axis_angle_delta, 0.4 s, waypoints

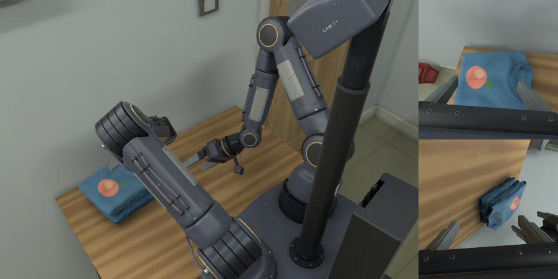R 429 -55 145, 56 57 -60, 0 73 69, 109. L 585 102 183, 59 27 -76, 1 -95 -32, 110. Base. Camera -217 541 1105, 50 -52 -69, -73 -68 -2

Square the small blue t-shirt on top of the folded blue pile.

right position: -3.8 -1.1 0.6; rotation: -0.77 0.44 0.47 2.0; gripper: 11.0
left position: -3.7 6.2 2.0; rotation: -0.98 -0.19 -0.04 9.0
base: 0.0 0.0 0.0
